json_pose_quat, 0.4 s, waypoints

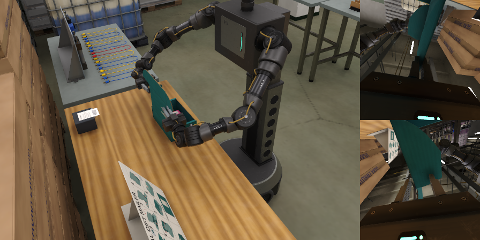R 564 -135 201, 2 99 11, -100 2 2, 47. L 585 82 197, -3 -98 20, 100 -3 -1, 6. Base. Camera 1050 1253 1117, -33 -71 -62, -88 47 -7
{"right": {"position": [0.564, -0.135, 0.201], "rotation": [0.528, -0.463, 0.479, 0.527], "gripper": 0.047}, "left": {"position": [0.585, 0.082, 0.197], "rotation": [0.537, 0.451, 0.444, -0.558], "gripper": 0.006}, "base": [0.000, 0.000, 0.000]}

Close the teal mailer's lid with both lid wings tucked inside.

{"right": {"position": [0.573, -0.105, 0.199], "rotation": [0.548, -0.442, 0.458, 0.542], "gripper": 0.022}, "left": {"position": [0.585, 0.082, 0.194], "rotation": [0.536, 0.451, 0.448, -0.556]}}
